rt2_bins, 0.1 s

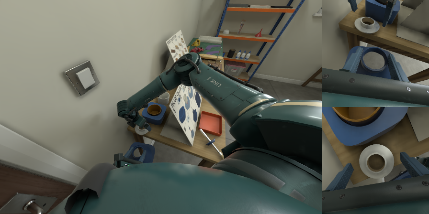R 482 -104 896, 15 -30 -94, -89 -46 0, 108. L 340 -31 892, 66 -59 -46, -66 -75 1, 57. Base. Head -27 46. Camera 101 -37 1428, 62 -32 -72, -45 -89 0

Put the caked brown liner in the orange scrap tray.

0 130 123 142 128 128 126 5 128 128 128 128 128 128 145 128 128 128 128 128
